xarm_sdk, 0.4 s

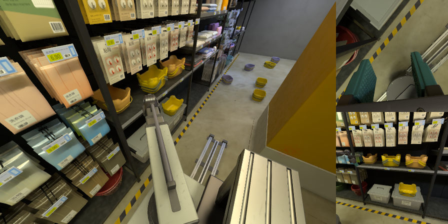R 457 -382 1003, 29 -24 -93, -64 -76 0, 52. Base. Head -57 41. Camera 1 100 1591, 41 -64 -65, -84 -54 0
arm.set_servo_cartesian([456.7, -382.3, 1002.7, -179.9, -22.2, -40.1])
arm.set_gripper_position(466)
base.move(0.0, 0.0, 0.0)
head.move(-57.3, 40.8)

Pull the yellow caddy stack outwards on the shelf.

arm.set_servo_cartesian([456.8, -383.1, 1002.4, -179.9, -22.1, -40.2])
base.move(0.1, -43.0, 0.0)
